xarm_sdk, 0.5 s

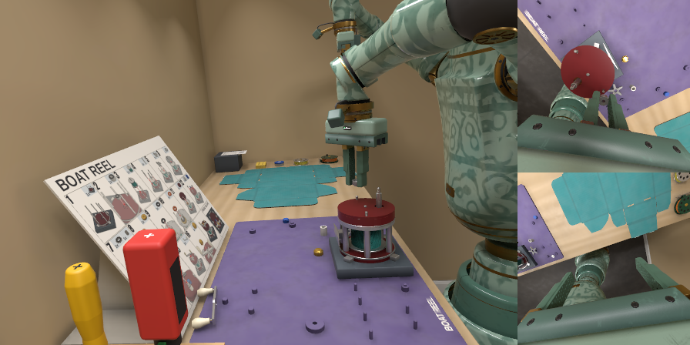R 391 -238 371, 0 0 -100, 0 -100 0, 110. L 401 226 162, 1 0 -100, 78 -63 1, 16. Base. Camera 446 907 358, 21 -95 -24, -98 -19 -10
right.set_servo_cartesian([391.2, -237.6, 370.8, -179.9, 0.1, 0.0])
right.set_gripper_position(850)
left.set_servo_cartesian([400.8, 225.7, 162.4, 179.7, -0.2, 50.9])
left.set_gripper_position(123)
base.move(0.0, 0.0, 0.0)

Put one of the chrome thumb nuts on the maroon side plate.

right.set_servo_cartesian([391.3, -237.6, 370.8, -180.0, 0.1, 0.0])
left.set_servo_cartesian([401.2, 226.8, 149.1, 180.0, -0.2, 50.9])
left.set_gripper_position(67)
base.move(0.0, -0.1, 0.0)
